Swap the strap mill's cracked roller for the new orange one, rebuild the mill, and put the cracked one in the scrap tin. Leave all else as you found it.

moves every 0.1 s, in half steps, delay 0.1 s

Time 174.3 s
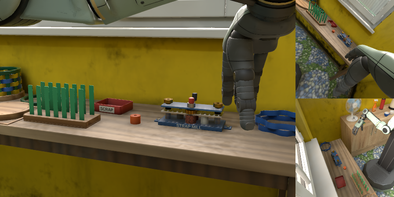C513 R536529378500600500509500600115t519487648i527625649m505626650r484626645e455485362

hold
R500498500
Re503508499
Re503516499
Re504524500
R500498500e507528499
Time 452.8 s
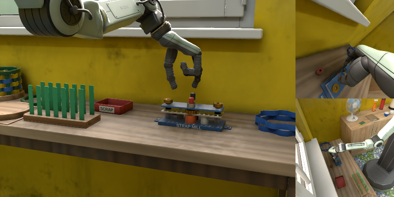C513 R527544503503600499599497514027t519524649i520588650m508552590r486549580e454488421

R484552560503476504500
R490556536503482504500
R496546516501488503500
R499532506502492501500
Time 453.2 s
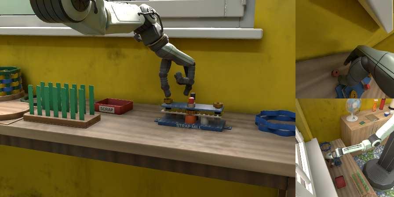C513 R524555514500600499595500530027t519524649i520588650m508552590r486549580e457483427

R500522500
R499516497502498501500
hold
hold
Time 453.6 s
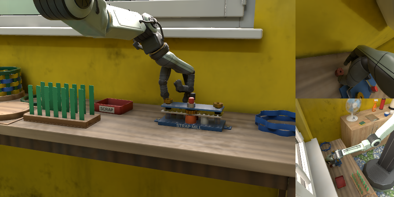C513 R524559515500600500594500533027t519524649i520588650m508552590r486549580e457483427

hold
R500512500
R502526501
R502528501
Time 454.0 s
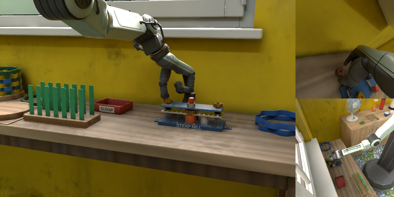C513 R524561515500600500594500533027t519524649i520588650m508552590r486549580e458482428

R500522500
R500514500
R500510500
hold
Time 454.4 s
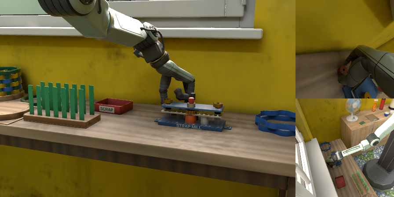C513 R524566515500600500594500533027t519524649i520588650m508552590r486549580e458480429

hold
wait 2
Rt500504500i500498500
Rt500506500i500496500
hold
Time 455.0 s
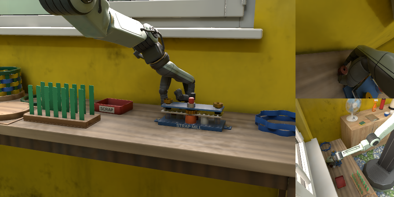C513 R524566515500600500594500533024t519526649i520587650m508552590r486549580e458480429

Rt500504500i500496500
Rt500504500i500496500
Ri500496500
Rt500504500i500496500
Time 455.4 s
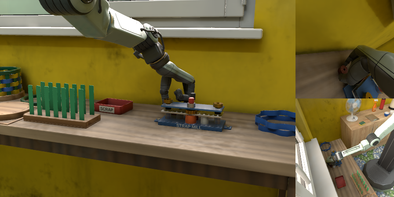C513 R524566515500600500594500533016t520532649i520582650m508552589r486549580e458480429

Rt500504500i501496500
Rt500502500i500498500
Rt501508498i501492498m500500498r500500498
Rt502514496i502485496m500499496r500500496
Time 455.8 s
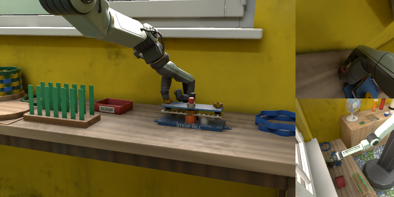C513 R524566515500600500594500533014t519534649i520581650m508552589r486549580e458480429

Rt502516495i503483495
R500496500t502517495i503482495m500500496r500500496
R500488500m500500496r500500497
R487478502i502483495m500500496r500500497
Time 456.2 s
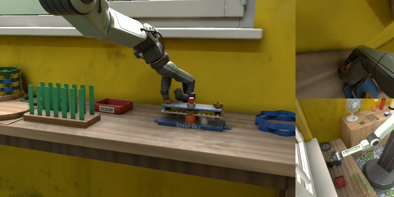C513 R524566515500600500594500533011t520535648i521579650m508552584r486549575e458481429

R467470507m500500496r500501497
R438468515500502500500
R412474521500504500500m500500496r500501497
R398480525
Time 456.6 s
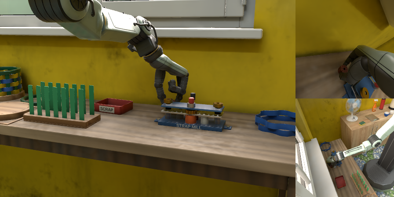C513 R514559517500600500595500532011t519535648i521579650m508552580r486550571e450486426

R394484525498502499500m500501498r500501497
R394486525500504500500
R394488525m500502499r500502498
R401490525499502502500
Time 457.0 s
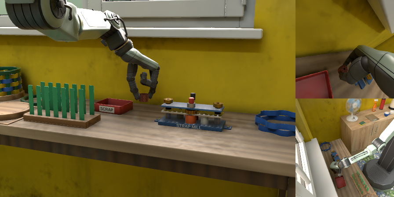C513 R491556523501600501595499530011t519535648i521579650m508553577r486551568e439488427

R411492523497502501500
R430496517499504502500
R453502511
R474506507499502502500
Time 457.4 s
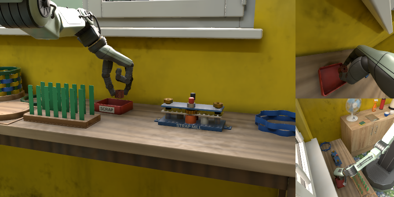C513 R473554527500600500596500527012t519535648i521579650m508554576r486552567e433487430

R486506504
R495504502
hold
hold
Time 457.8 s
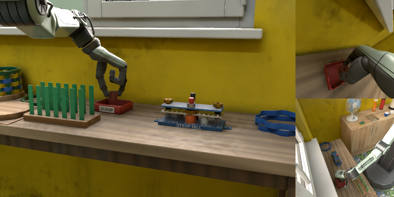C513 R470556528500600500596500527012t519535648i521579650m508554576r486552567e432486431

hold
R500518500
R498534499
R498536499
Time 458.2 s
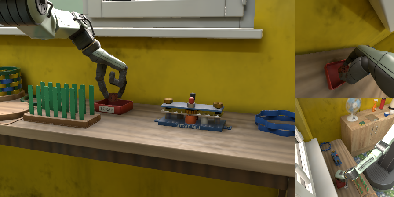C513 R470560528500600500596500527012t519535648i521579650m508554576r486552567e432485432

R500532500
R500524500
R500514500
R500506500
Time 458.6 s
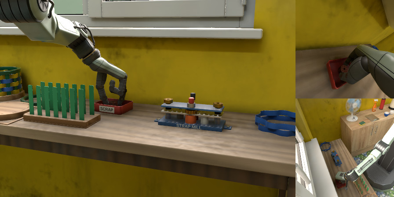C513 R470565528500600500596500527012t519535648i521579650m508554576r486552567e432484433

hold
hold
Rt502509498i501492498
Rt500501500i500499500
Rt500499500i500501500
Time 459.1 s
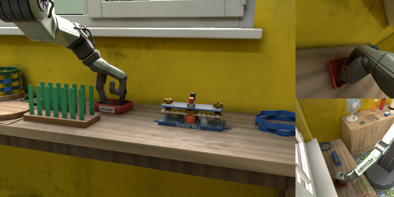C513 R470565528500600500596500527013t520535648i521580650m508554576r486552567e432484433

hold
Rt500499500i500501500
hold
Rt500496500i499504500
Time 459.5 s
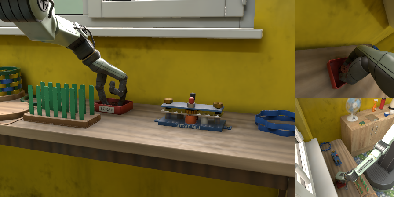C513 R470565528500600500596500527016t519533649i520581650m508554576r486552567e432484433

hold
Ri500502500m500499503r500499502
Rt500498500m500499507r500497507
Rm500498509r500497508
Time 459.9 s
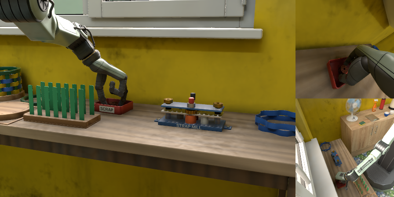C513 R470565528500600500596500527020t519529649i520584650m508553580r486550570e432484433

Rm500500507r500498508
Rm500500503r500499506
Ri499500500m500500503
Rm500500503
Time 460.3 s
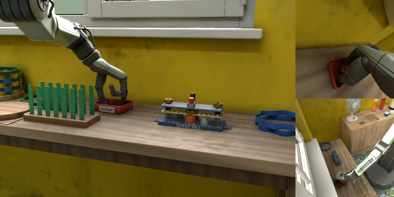C513 R470565528500600500596500527021t519528649i520584650m508552586r486548579e432484433

R500484500t500496500i499503500
R500456500t501493500i500507500m499501502
R497430496t500490500i500509500
R496416491t500489500i500510500
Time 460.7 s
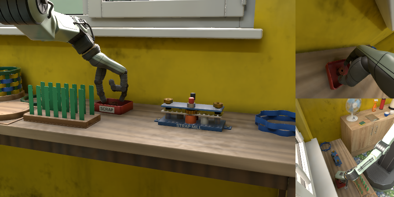C513 R470556528500600500596500527031t519522649i520591650m508553589r486548579e432486430

R493412483i500507500
R489414469r500500501
R487424464
R486438463
